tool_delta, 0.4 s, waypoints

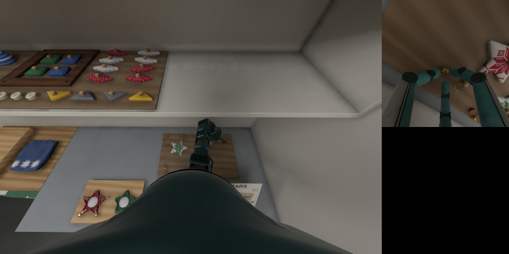R 150 828 437, 0 100 0, -98 0 -22, 24, tips 0 -21 152, 17 10 152, -18 10 152. Base. Camera 878, 0 83 56, 100 0 0

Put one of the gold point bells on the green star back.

R501498527500499500499t500500500i500500500m500499500 B500500500
